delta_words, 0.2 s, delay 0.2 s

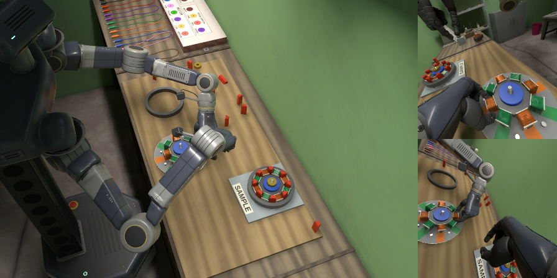R 28 1020 741, 0 100 1, 37 -1 93, 4, tips 15 33 123, 16 60 124, 7 43 73, -10 40 65, -21 39 59. L -40 1167 883, -31 94 -12, -34 0 94, 16, tips 14 -25 124, 15 -68 125, 7 -45 62, -10 -42 56, -22 -41 51. Base. Camera 2011, 0 79 62, 100 0 0

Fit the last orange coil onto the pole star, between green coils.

R left 1 down 2 away 3 tipaway 0 open 9t500494502i499506502m499500502r500500502l500500500 L left 5 up 40 away 36 ccw 1 tipright 1 open 2t500501500i500499500m500500507r500501506l500502505 B500500500
